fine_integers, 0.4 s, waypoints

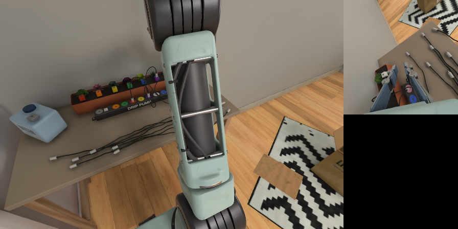R 583 -275 954, 19 -57 -80, -93 16 -33, 24. Base. Camera -7 100 1348, 63 -30 -71, -43 -90 0
58276,-27472,95375,16910,-22261,8864,2413,0,0,0

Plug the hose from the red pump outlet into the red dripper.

58959,-37219,93130,18695,-16624,10269,2413,5,-1,0
